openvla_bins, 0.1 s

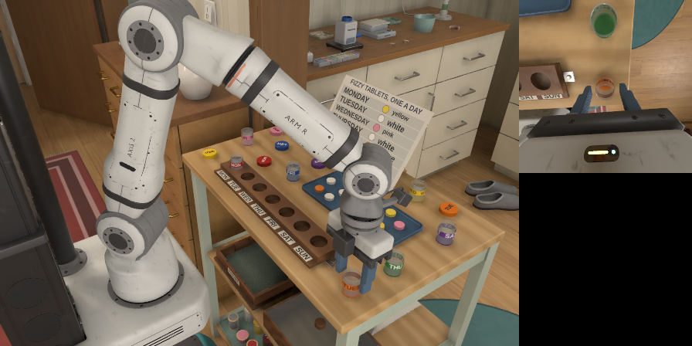R 169 185 784, 2 84 54, 55 45 -71, 51. Base. Camera 627, -2 -84 -54

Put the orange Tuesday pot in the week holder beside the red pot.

128 129 129 128 128 128 118 128 128 128
